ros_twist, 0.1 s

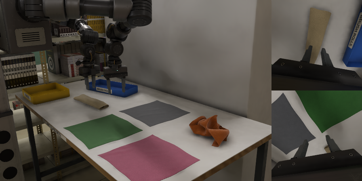R 399 -245 132, 0 0 -100, -94 35 0, 60. L 399 32 95, 0 0 -100, 100 8 0, 31. Base. Camera -282 -1322 514, 57 77 -29, 80 -60 -4

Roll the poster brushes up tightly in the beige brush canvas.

right_twist: {linear: {x: 0.000, y: 0.000, z: 0.000}, angular: {x: 0.00, y: 0.00, z: 0.00}}
right_gripper: {position: 0.060}
left_twist: {linear: {x: 0.000, y: 0.000, z: 0.000}, angular: {x: 0.00, y: 0.00, z: 0.00}}
left_gripper: {position: 0.030}
cmd_vel: {linear: {x: 0.000, y: 0.000}, angular: {z: 0.00}}
